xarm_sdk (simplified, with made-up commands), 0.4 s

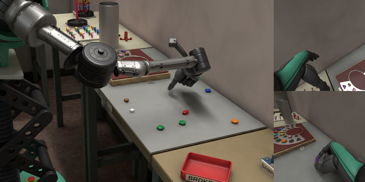R 565 -247 32, -34 45 -83, 77 63 2, 7, tips 14 30 125, 16 61 126, 7 43 69, -10 41 62, -21 40 56. L 587 119 371, 0 0 -100, -100 0 0, 96, tips 15 12 123, 21 -106 124, 4 -106 125, -12 -107 122, -28 -104 102. Base. Camera -35 -1288 563, 37 83 -42, 92 -39 3
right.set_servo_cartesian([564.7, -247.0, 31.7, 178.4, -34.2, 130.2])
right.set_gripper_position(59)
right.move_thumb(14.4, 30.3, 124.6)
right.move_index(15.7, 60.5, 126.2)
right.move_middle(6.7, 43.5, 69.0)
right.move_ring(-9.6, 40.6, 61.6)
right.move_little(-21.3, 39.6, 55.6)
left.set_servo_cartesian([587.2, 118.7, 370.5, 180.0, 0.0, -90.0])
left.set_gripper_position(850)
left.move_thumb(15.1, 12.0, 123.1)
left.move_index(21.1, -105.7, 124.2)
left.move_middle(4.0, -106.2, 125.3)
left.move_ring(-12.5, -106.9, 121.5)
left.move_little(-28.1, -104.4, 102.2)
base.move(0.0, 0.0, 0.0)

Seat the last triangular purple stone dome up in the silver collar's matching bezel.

right.set_servo_cartesian([564.5, -245.3, 21.6, 178.3, -38.8, 130.3])
right.set_gripper_position(0)
right.move_thumb(15.3, 36.5, 123.2)
right.move_index(16.3, 54.1, 124.1)
right.move_middle(6.6, 43.4, 69.7)
right.move_ring(-9.7, 40.2, 62.2)
right.move_little(-21.1, 39.6, 55.6)
